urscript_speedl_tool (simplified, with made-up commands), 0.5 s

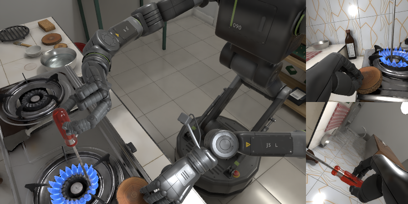R -167 340 280, -61 3 -79, 79 -1 -61, 17, tips 15 31 124, 24 63 125, 6 63 125, -10 43 56, -22 41 51. L -20 582 252, -64 77 1, 46 38 81, 0, tips 14 -43 123, 22 -51 126, 4 -50 125, -13 -51 122, -28 -53 109. Base. Camera 683, 0 72 70, 100 1 0

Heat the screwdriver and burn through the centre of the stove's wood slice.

right: speedl(in_tool([0.000, 0.000, 0.000, 0.00, 0.00, 0.00]), a=5)
right: rq_move(248)
right: set_thumb([0.000, 0.000, 0.000])
right: set_index([0.000, 0.000, 0.000])
right: set_middle([0.000, 0.000, 0.000])
right: set_ring([0.000, 0.000, 0.000])
right: set_little([0.000, 0.000, 0.000])
left: speedl(in_tool([0.000, 0.000, 0.000, 0.00, 0.00, 0.00]), a=5)
left: rq_move(255)
left: set_thumb([0.000, 0.000, 0.000])
left: set_index([0.000, 0.000, 0.000])
left: set_middle([0.000, 0.000, 0.000])
left: set_ring([0.000, 0.000, 0.000])
left: set_little([0.000, 0.000, 0.000])
set_base([0.000, 0.000, 0.000])
